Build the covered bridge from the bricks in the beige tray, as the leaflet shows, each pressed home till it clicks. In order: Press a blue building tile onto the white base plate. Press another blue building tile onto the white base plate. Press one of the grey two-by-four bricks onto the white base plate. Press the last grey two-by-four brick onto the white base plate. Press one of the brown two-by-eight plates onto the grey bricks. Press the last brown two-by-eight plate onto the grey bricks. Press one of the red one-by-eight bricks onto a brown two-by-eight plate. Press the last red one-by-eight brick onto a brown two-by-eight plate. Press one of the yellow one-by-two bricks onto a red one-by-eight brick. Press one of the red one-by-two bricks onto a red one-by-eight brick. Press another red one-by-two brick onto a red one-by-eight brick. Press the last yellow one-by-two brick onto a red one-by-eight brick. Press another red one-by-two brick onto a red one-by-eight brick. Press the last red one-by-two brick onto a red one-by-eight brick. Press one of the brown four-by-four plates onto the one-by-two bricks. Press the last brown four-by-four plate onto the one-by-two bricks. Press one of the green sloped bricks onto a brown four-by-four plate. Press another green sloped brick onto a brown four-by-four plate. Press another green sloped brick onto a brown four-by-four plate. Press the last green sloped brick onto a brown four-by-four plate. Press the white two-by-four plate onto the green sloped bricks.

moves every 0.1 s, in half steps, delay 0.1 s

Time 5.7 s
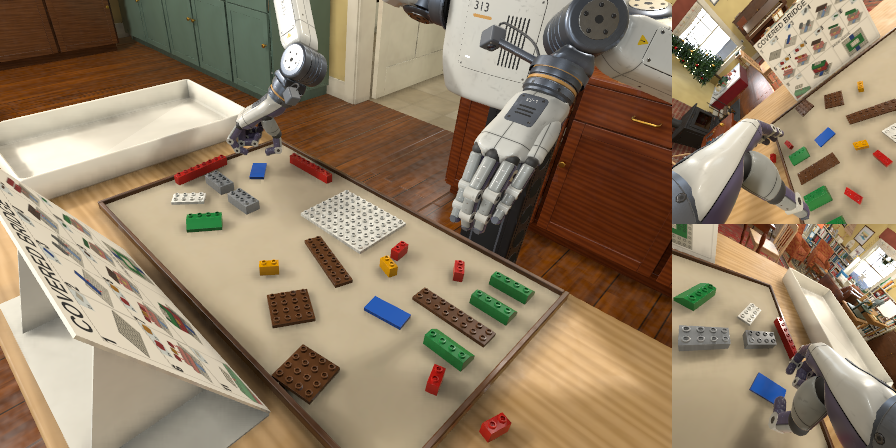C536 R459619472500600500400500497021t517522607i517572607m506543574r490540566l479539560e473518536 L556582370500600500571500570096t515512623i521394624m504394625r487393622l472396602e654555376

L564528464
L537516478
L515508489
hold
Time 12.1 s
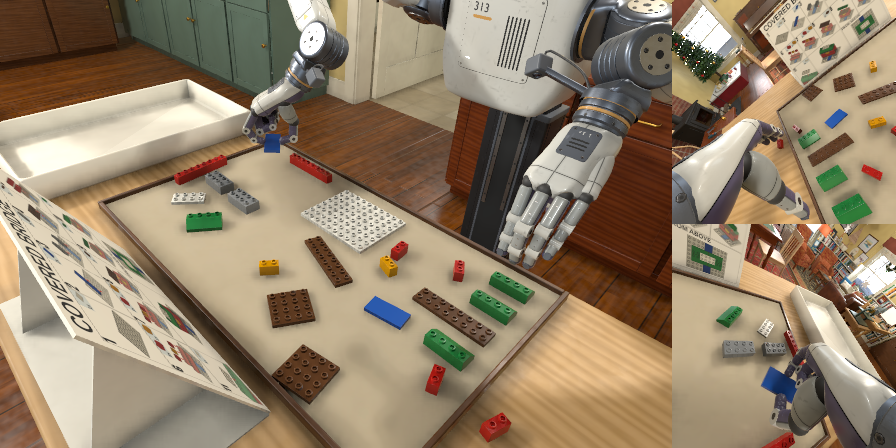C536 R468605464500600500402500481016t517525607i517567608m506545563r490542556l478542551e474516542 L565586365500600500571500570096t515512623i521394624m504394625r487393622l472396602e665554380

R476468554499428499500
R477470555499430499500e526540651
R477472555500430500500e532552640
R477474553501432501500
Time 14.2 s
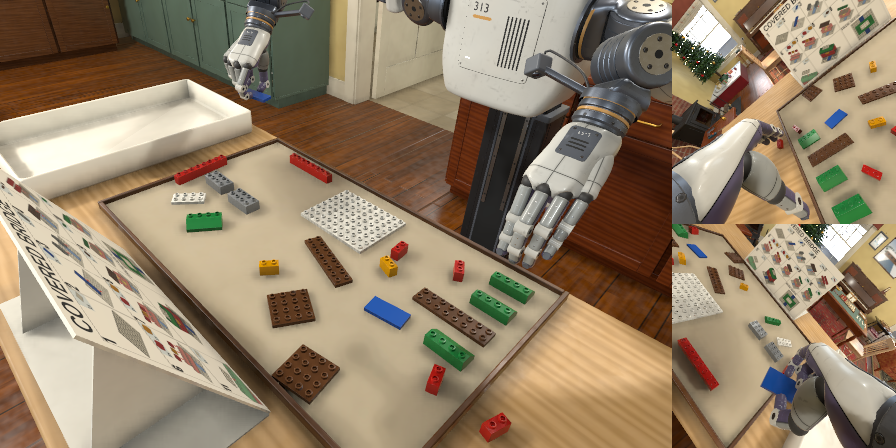C536 R456592491500600500457500410016t517525607i517567608m506545562r490542556l478542551e488539593 L565586365500600500571500570096t515512623i521394624m504394625r487393622l472396602e664554380

R487508525500504500500e512550516
R492514518e508548512
R500514508501500501500
R504514502503496500500
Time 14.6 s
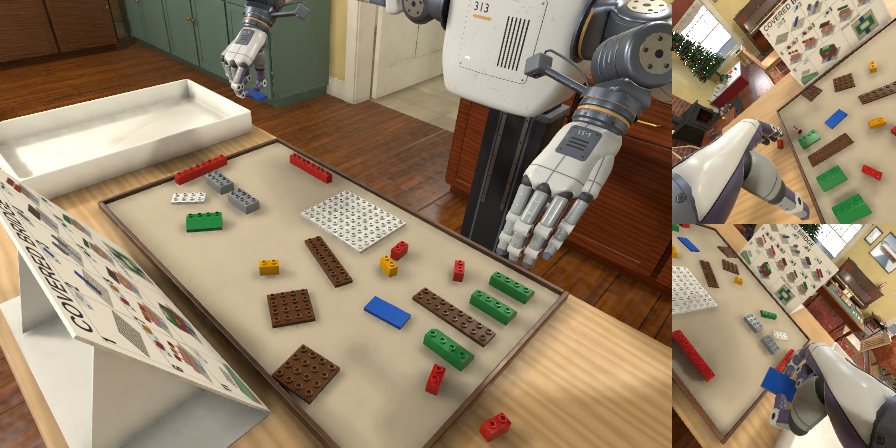C536 R454594495500600499455499411016t517525607i517567608m506545563r490542556l478542551e490548596 L565585365500600500571500570096t515512623i521394624m504394625r487393622l472396602e665554380

R509514492501494499500
R512516478500490500500
R517514465500486500500e482412468
R525510453500482500500
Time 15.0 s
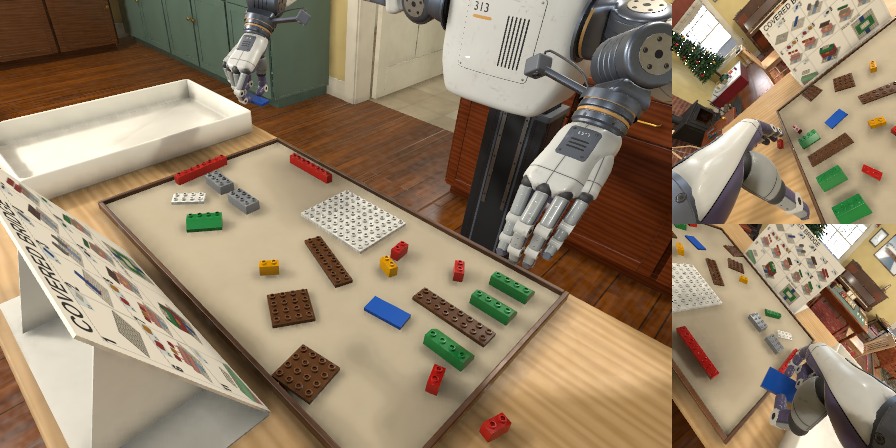C536 R456597493500600500460500409016t517525607i517567608m506545562r490542556l478542551e488536592 L565586365500600500571500570096t515512623i521394624m504394625r487393622l472396602e664554380

R530504443499480499500
R530498438500476500500
R533494435500476500500
R534488437499474501500
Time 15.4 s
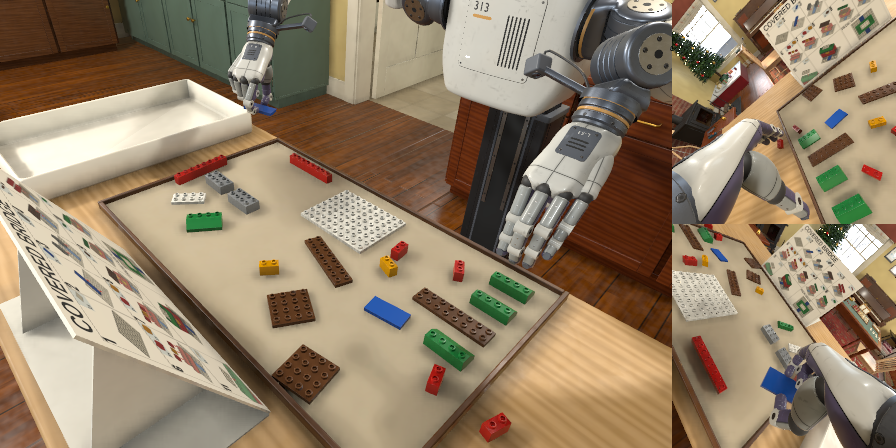C536 R461598482500600501473501404016t517525607i517567608m506545562r490542556l478542551e483522579 L565586365500600500571500570096t515512623i521394624m504394625r487393622l472396602e664554380

R534484439497476500500
R531482445499476499500
R531482451499478499500
R525484459500482500500
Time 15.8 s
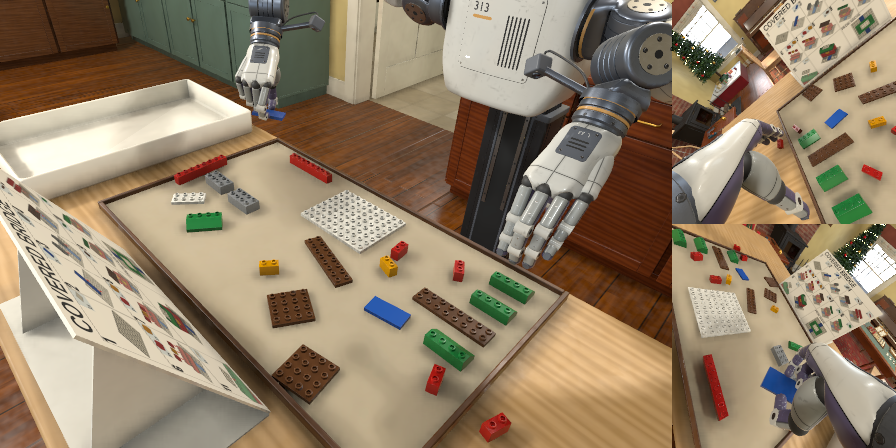C536 R468595470500600501490501401016t517525607i517567608m506545562r490542556l478542551e479517569 L565586365500600500571500570096t515512623i521394624m504394625r487393622l472396602e664554380

R520486468500486500500
R514490479500490500500
R509494489
hold
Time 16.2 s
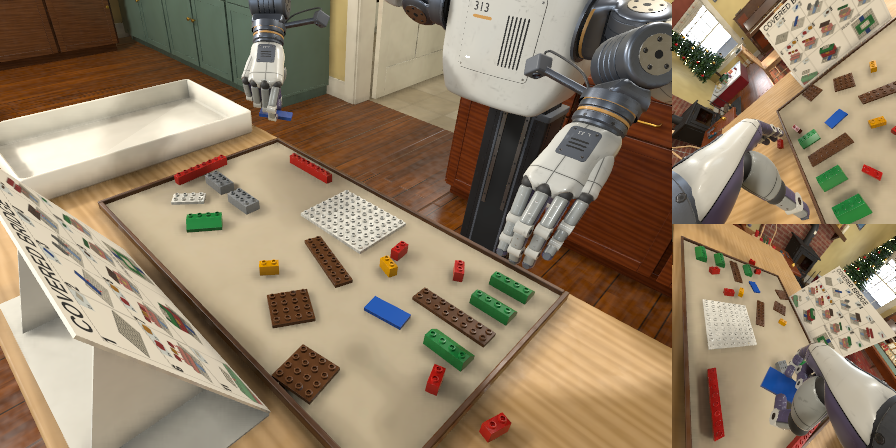C536 R472592464500600501499501400016t517525607i517567608m506545562r490542556l478542551e478515564 L565586365500600500571500570096t515512623i521394624m504394625r487393622l472396602e664554380

hold
hold
R492502515
R484506533500502500500
R476510557499508499500
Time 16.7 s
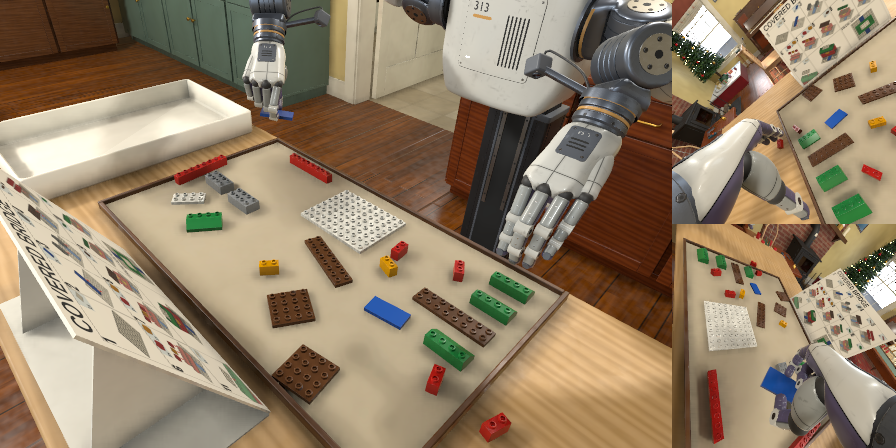C536 R471592465500600500499500400016t517525607i517567608m506545562r490542556l478542551e479517567 L565586365500600500571500570096t515512623i521394624m504394625r487393622l472396602e665554380

R469512571500512500500
R465514583500514500500
R461514589500516500500
R461514591500516500500
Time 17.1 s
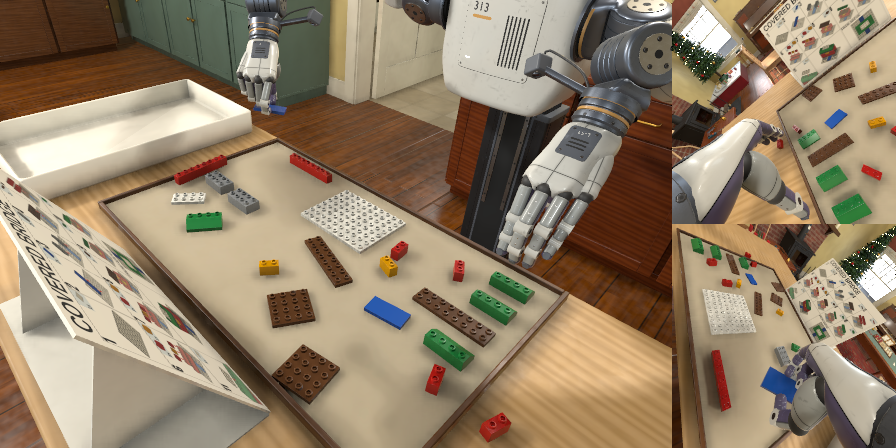C536 R465595480500600500491500400016t517525607i517567608m506545562r490542556l478542551e483528584 L565586365500600500571500570096t515512623i521394624m504394625r487393622l472396602e665554380

R461514589500516500500
R461516589500516500500
R463516587500516500500e553664547
R466514576501514501500e547624525
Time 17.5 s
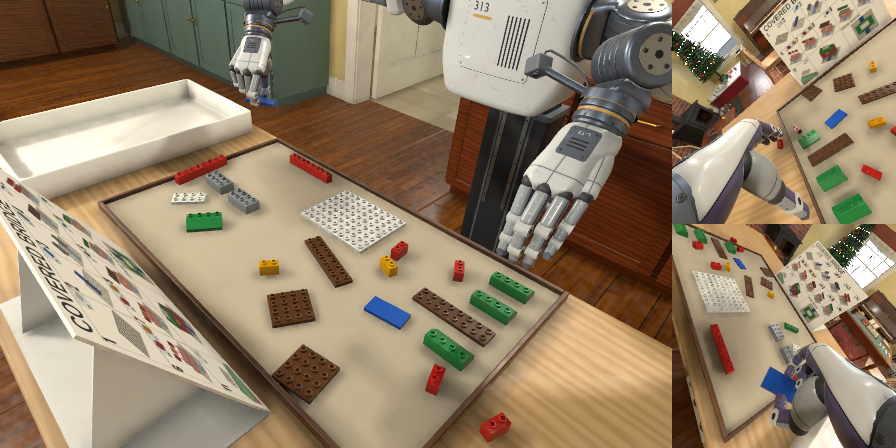C536 R457598497501600498480498402016t517525607i517567608m506545562r490542556l478542551e493558598 L565586365500600500571500570096t515512623i521394624m504394625r487393622l472396602e665554380

R473510562503510500500
R482506537503506500500
R491502519
hold
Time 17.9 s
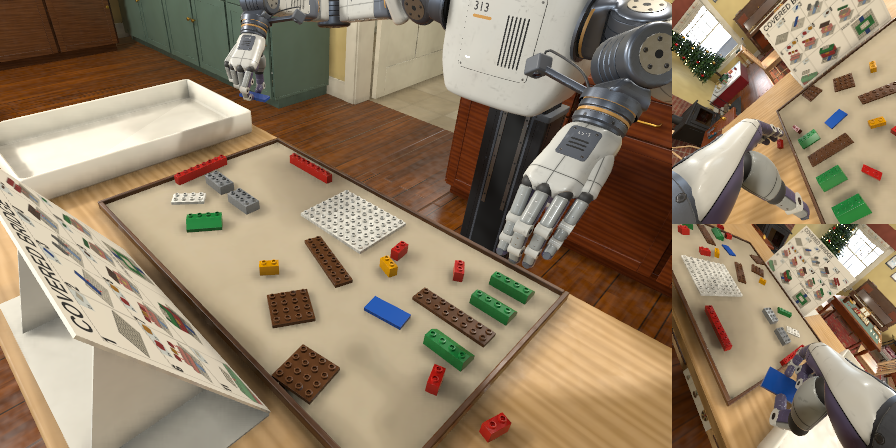C536 R453599508500600499474499404016t517525607i517567608m506545562r490542556l478542551e498569600 L565586365500600500571500570096t515512623i521394624m504394625r487393622l472396602e665554380

R500500503
hold
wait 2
Re500508497
Re502530490
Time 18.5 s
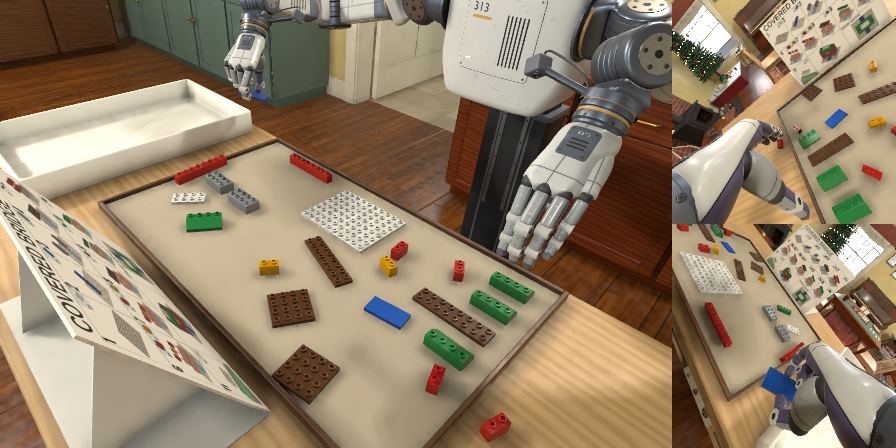C536 R453599508500600499473499404016t517525607i517567608m506545562r490542556l478542551e499569600 L565586365500600500571500570096t515512623i521394624m504394625r487393622l472396602e665554380

Re502544485
Re501556475
Re503558473
Re503560468
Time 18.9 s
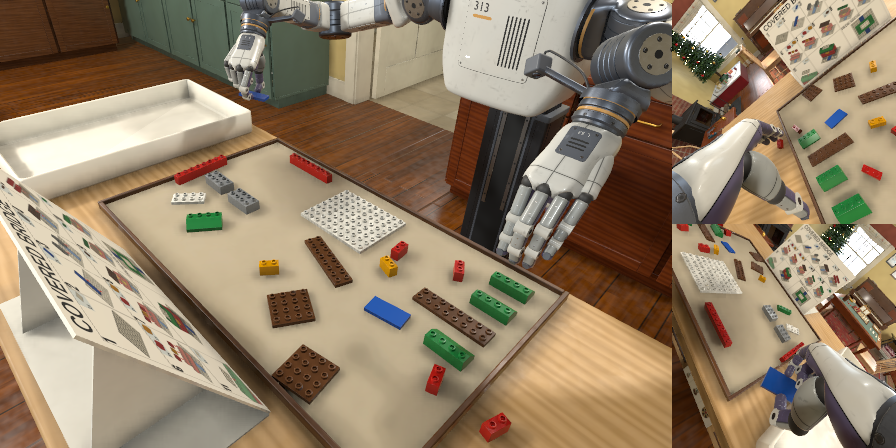C536 R453599508500600499473499404016t517525607i517567608m506545562r490542556l478542551e499580596 L565586365500600500571500570096t515512623i521394624m504394625r487393622l472396602e665554380

hold
hold
Re499504496
hold
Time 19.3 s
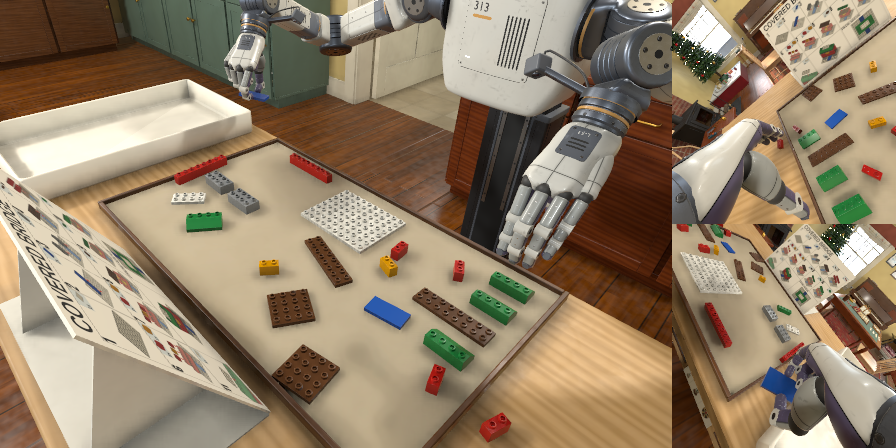C536 R453600508500600499473499404016t517525607i517567608m506545562r490542556l478542551e499584593 L565586365500600500571500570096t515512623i521394624m504394625r487393622l472396602e665554380

hold
R509502483500496500500
R522506464500492500500
R537510440500484500500
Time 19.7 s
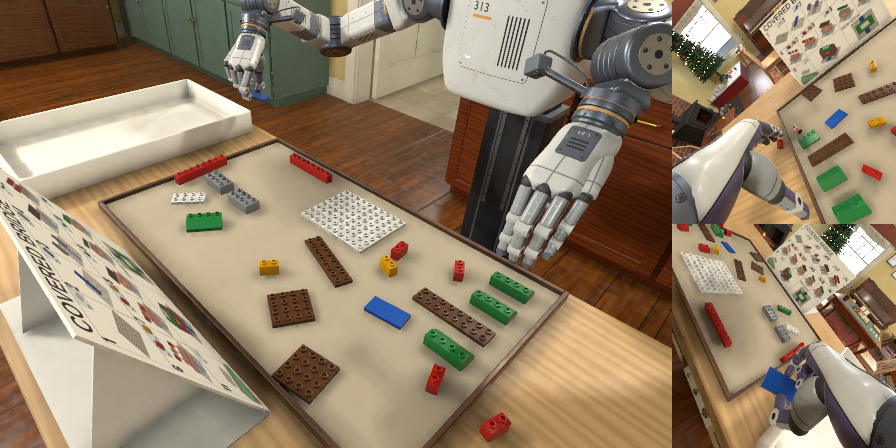C536 R454600507500600499475499403016t517525607i517567608m506545562r490542556l478542551e498584592 L565586365500600500571500570096t515512623i521394624m504394625r487393622l472396602e665554380

R546512423500478500500
R554514411500472500500e460496455
R557514402499468501500e459518434
R560516400499466501500e463536417
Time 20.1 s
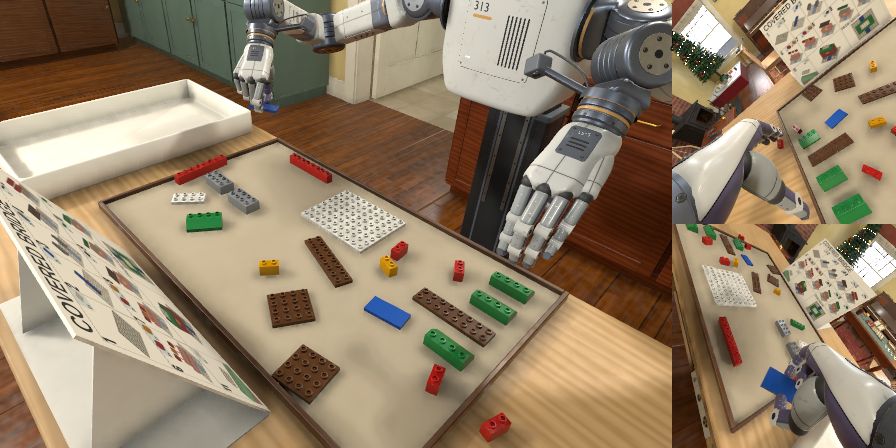C536 R463602491500600500490500400016t517525607i517567608m506545562r490542556l478542551e491583584 L565586365500600500571500570096t515512623i521394624m504394625r487393622l472396602e664554380

R562516398500466500500e468546405
R560516400500466500500
R560514400499466499500
R562516401499466499500
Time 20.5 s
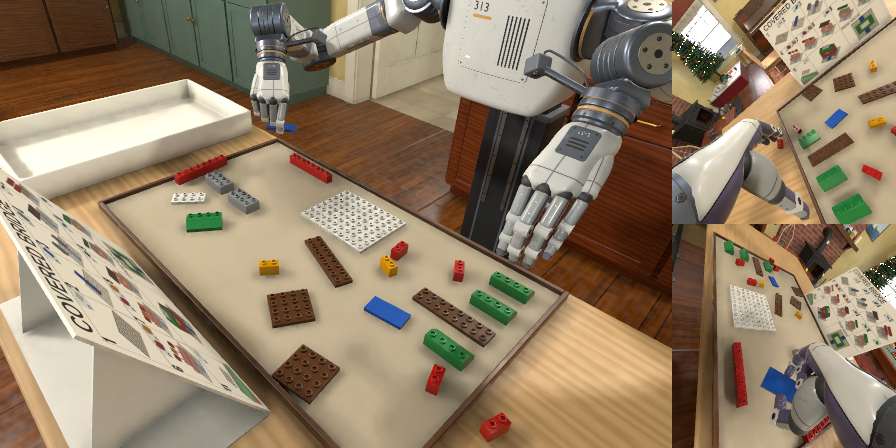C536 R475606472500600500514500401016t517525607i517567608m506545562r490542556l478542551e485592564 L565586365500600500571500570096t515512623i521394624m504394625r487393622l472396602e664554380

R562516401500468500500
R562516398499466501500
R560514400499466501500
R560514403499466499500
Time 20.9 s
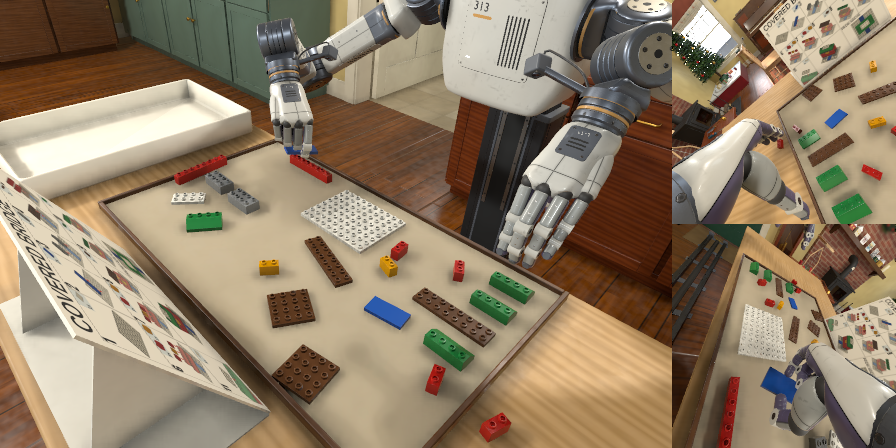C536 R487609452500600500536500407016t517525607i517567608m506545562r490542556l478542551e484597543 L565586365500600500571500570096t515512623i521394624m504394625r487393622l472396602e664554380

R560516403500466500500
R560516403499468501500
R559520404499468501500
R551532419499470499500
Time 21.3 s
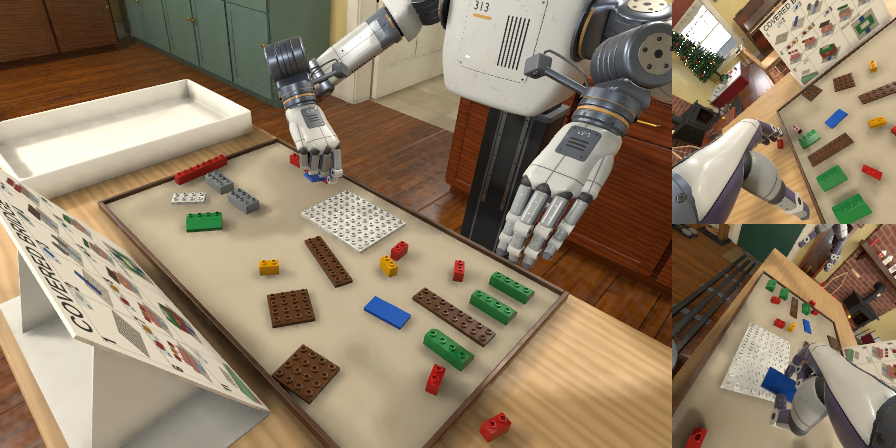C536 R499612432500600500556500417016t517525607i517567608m506545562r490542556l478542551e486598521 L565586365500600500571500570096t515512623i521394624m504394625r487393622l472396602e664554380

R539546438499474499500
R520550466499482501500
R506544489499490501500
R500528500
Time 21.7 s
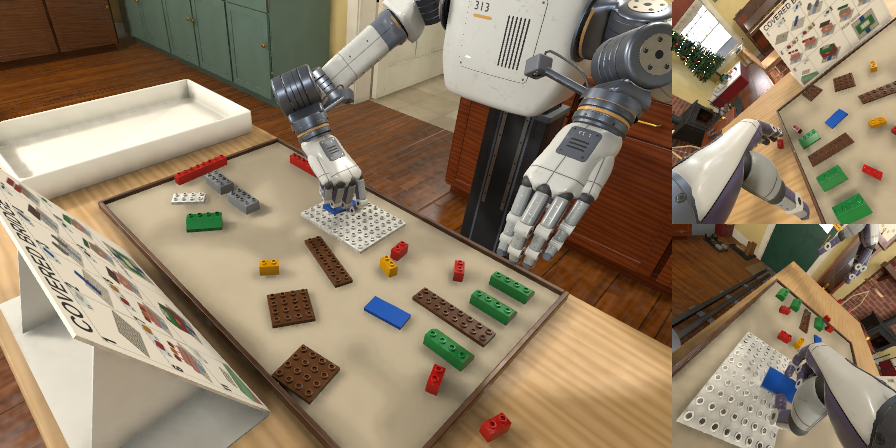C536 R505620421499600500569501428016t517525607i517567608m506545562r490542556l478542551e490599513 L565586365500600500571500570096t515512623i521394624m504394625r487393622l472396602e665554380

R500514500
R500506500
hold
hold
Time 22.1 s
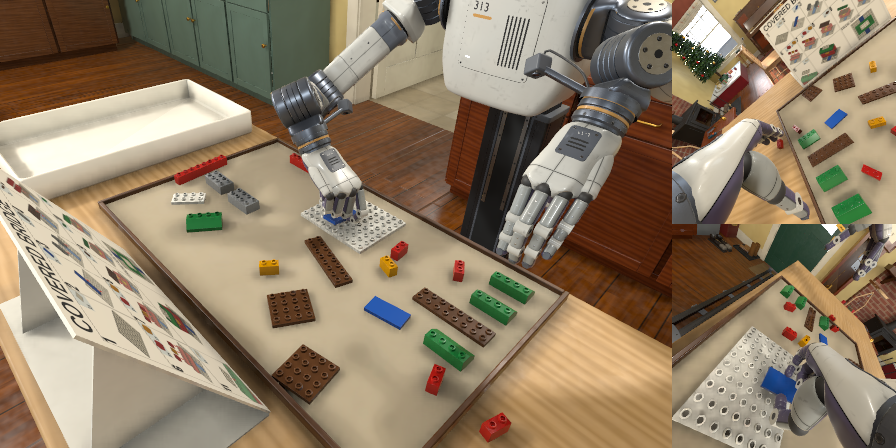C536 R505623421500600500570500428016t517525607i517567608m506545562r490542556l478542551e491600514 L565586365500600500571500570096t515512623i521394624m504394625r487393622l472396602e665554380

hold
R500510500503500500500
R500518500506500500500
R501520499506500500500
R501514499504500502500
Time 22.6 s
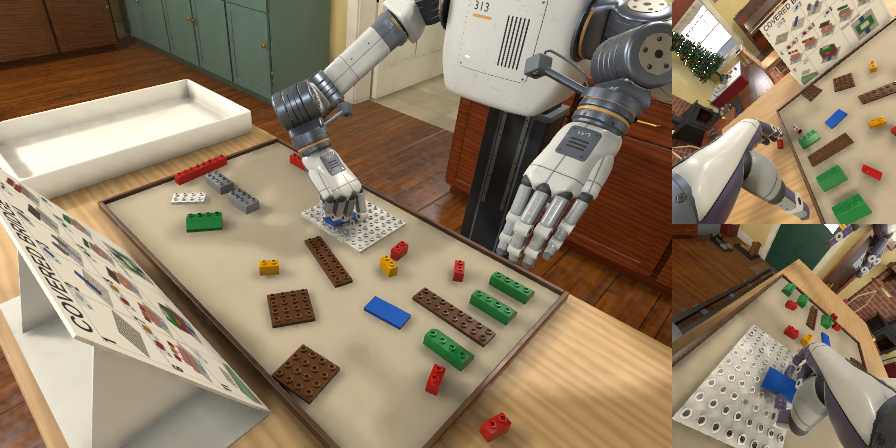C536 R505626422500600502570502428016t517525607i517567608m506545562r490542556l478542551e491600513 L565586365500600500571500570096t515512623i521394624m504394625r487393622l472396602e665554380

R500510500
hold
hold
hold
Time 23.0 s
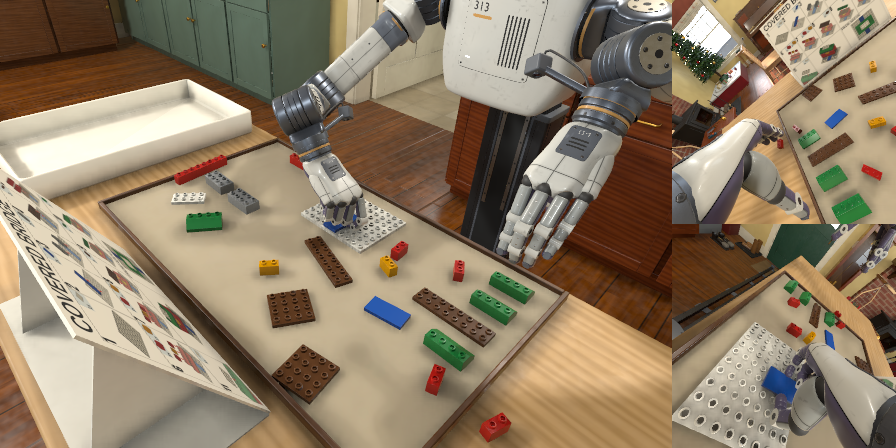C536 R505627421499600503570503428016t517525607i517567608m506545562r490542556l478542551e491600513 L565586365500600500571500570096t515512623i521394624m504394625r487393622l472396602e665554380

hold
R500502500t500503499i500497499
Rt500500501i500499500
R500500500t500498500i500502500
R500496500t500497501i500503500
R497484503496498498500t500497500
R494472505493498498500t500499500i500502500m500499502r500499502l500499501
R494476505493498498500t500500499m500499505r500497503
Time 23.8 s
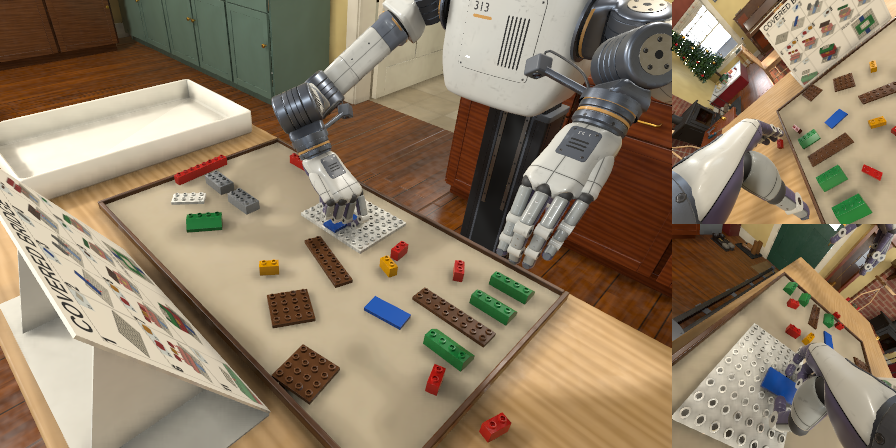C536 R505624422499600501570501429021t517522607i517570608m506545563r490542556l478542551e490600513 L565586365500600500571500570096t515512623i521394624m504394625r487393622l472396602e665554380

Rm500500506r500499506l501498505
Rm500500506r500499504l501499503
Rm500500506r500500503l500499503
Rm500499505r500500502l500499504
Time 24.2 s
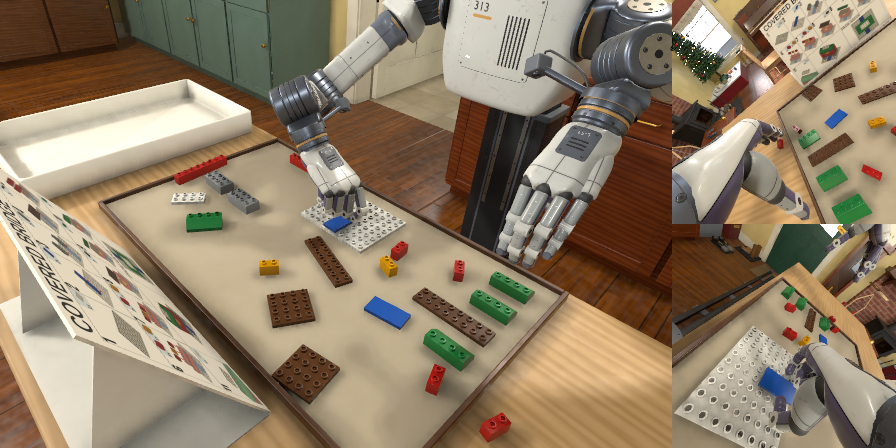C536 R505623422500600500571500429020t517522607i517571608m506544571r490540562l478540555e490599514 L565586365500600500571500570096t515512623i521394624m504394625r487393622l472396602e665554380

Rt501510500i500495500m500499504r500500504l501499505
R500502500r500500504
R500504500i501495500
R500506500t500499500i501495500
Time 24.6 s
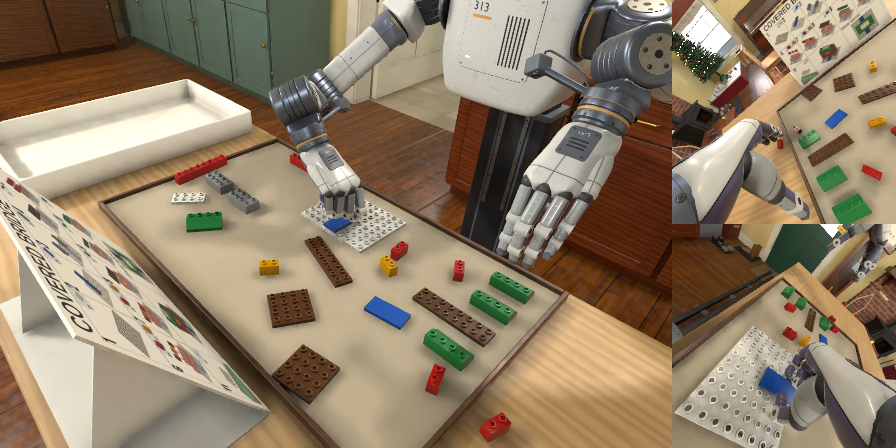C536 R505623422500600500571500429008t518531607i517566608m506543574r490540566l479539560e490600514 L565586365500600500571500570096t515512623i521394624m504394625r487393622l472396602e665554380

R500506500t500498500i501495500
R500506500t500499500i500496500
R500514500t500503500
R500528500t500501499i500498499l500500499
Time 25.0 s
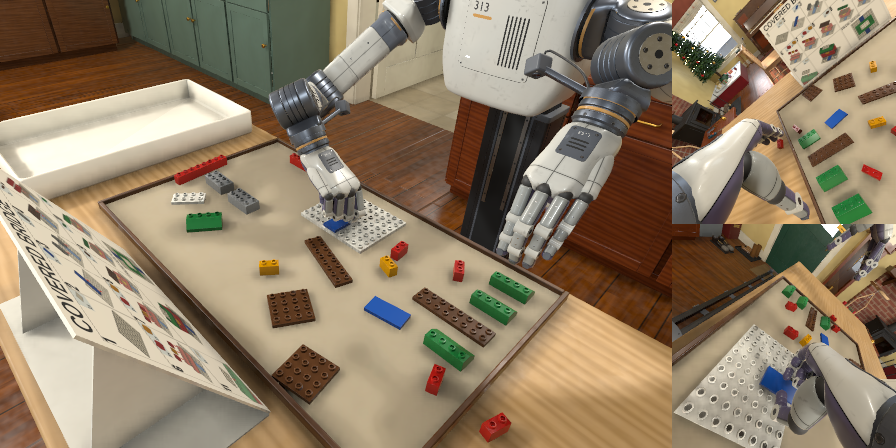C536 R505624422500600500571500429007t518531607i518561608m506543574r490540566l479539560e491600514 L565586365500600500571500570096t515512623i521394624m504394625r487393622l472396602e665554380

R500536500t501504498i501495498m500500498r500501498l500500498
R500538500t500499500i500499500m500501500r500501500l500501500
R499542501t500502500i500498500m500500499r500500499l500501499 L499502499
R499540501t500504500i500498501m500500497r500500497l500500498
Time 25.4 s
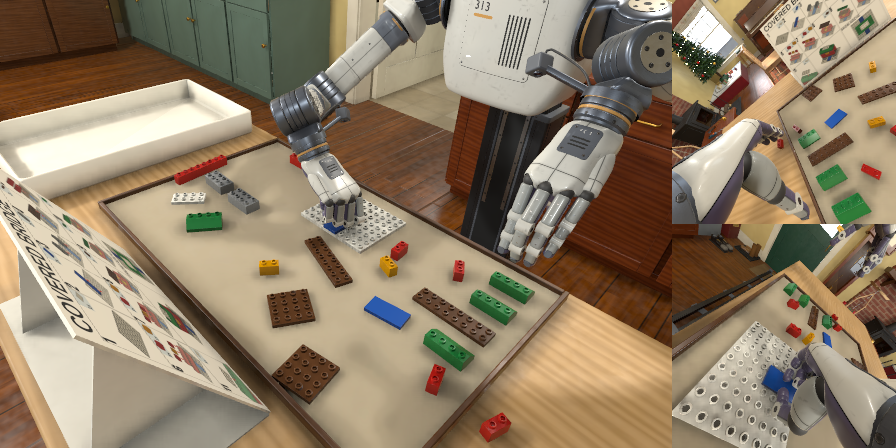C536 R505627422500600498570499429003t518533604i519558604m506544574r490541565l479539559e491601515 L565585366500600500571500570096t515512623i521394624m504394625r487393622l472396602e665553380

R497540503i500497501l501500497
Rm500500497r500500497
Ri500499503m500500497r500500497l501501498
Ri499501504m500500497l500500498
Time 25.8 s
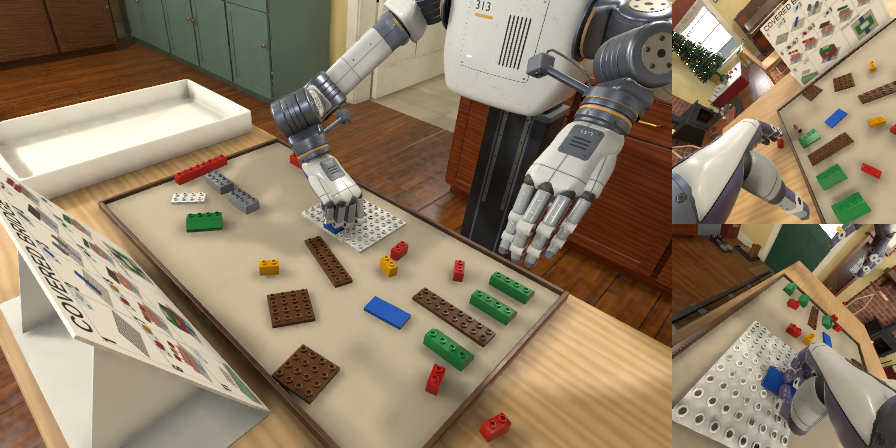C536 R505628421500600498570498429000t517537601i519555602m506544569r490540561l479540556e492601514 L566585365500600500571500570096t515512623i521394624m504394625r487393622l472396602e665554380

Rt501498504i499502505m500500497r500500497l500500498
R497532506i499502504m500500498l500500498
R497502506t501496503i499505505m500500501r499500500l501500500
R497470506t500493504i498509505m500500505r500500503l501499502
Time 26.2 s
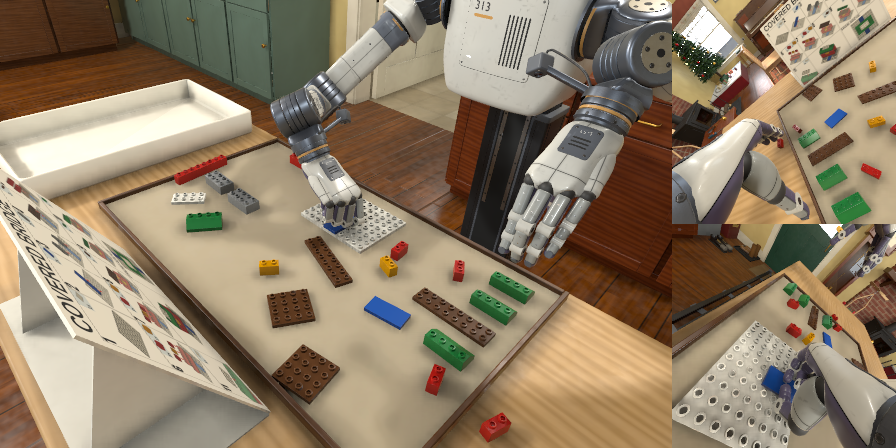C536 R505627421500600499570499429000t518537603i519556603m506544567r490540559l479540554e491601514 L565586365500600500571500570096t515512623i521394624m504394625r487393622l472396602e665554380

R497450503t500490504i498511505r500500504l500499506
R500440500t500491504m500500502
R501462501t499495501m500500503r500500502
R500482500t500498500r500500502
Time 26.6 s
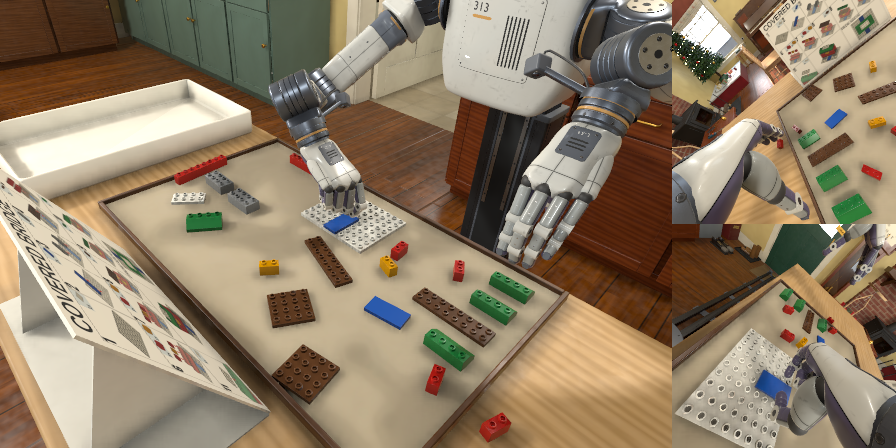C536 R505618422500600499570500429013t517527607i517567608m506543572r490540563l479539559e489598513 L565585365500600500571500570096t515512623i521394624m504394625r487393622l472396602e665554380

Rr500500502
Rr500500502
R500498500
hold
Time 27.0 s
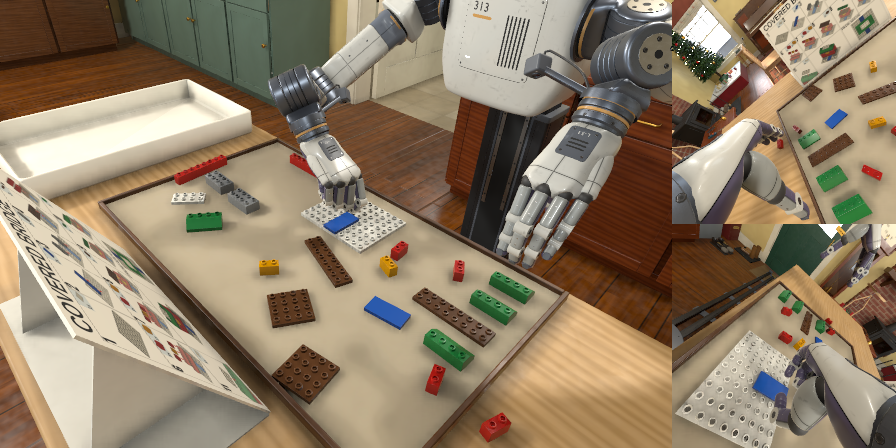C536 R505618422500600500571500429014t517526607i517567608m506543574r490540566l479539560e489598513 L565586365500600500571500570096t515512623i521394624m504394625r487393622l472396602e665554380

hold
Lm500501500
Li498500500m500515500r500508501l500501501
Li496500500m500547485r500538496l502520507
Li495500500m501555465r502563471l505552498
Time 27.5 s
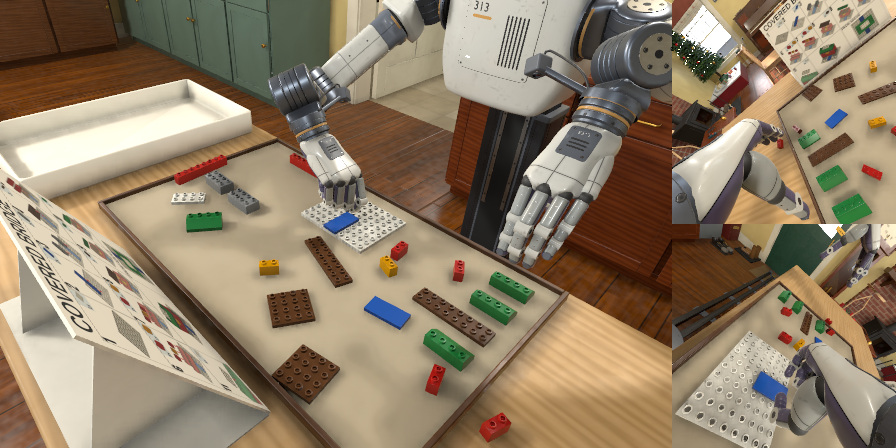C536 R505618422500600500571500429014t517526607i517567608m507543574r490540566l479539560e489598513 L565586365500600500571500570096t515512623i520394624m504404625r488399622l472397603e665554380

Lm502542453r502554450l507562471
Li498500500m502517464r502526452l505541452
Lm501505483r501504473l502513464
Lm501501495l500501485
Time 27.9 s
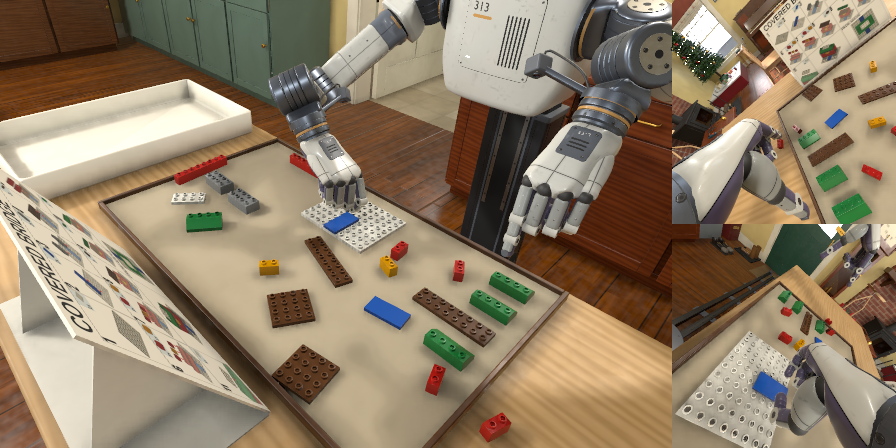C536 R505618422500600500571500429014t517526607i517567608m507543574r490540566l479539560e489598513 L565586365500600500571500570071t515512623i516395624m506456577r489460572l479462570e665554380

Ll501500498
R495492507 L493506501t500489501i500511501m500500499r500500498l501500496
R486478515500502500500 L479516500
R473458527500512500500 L459528502500496500500t500487501i500513500r500500499l500499497
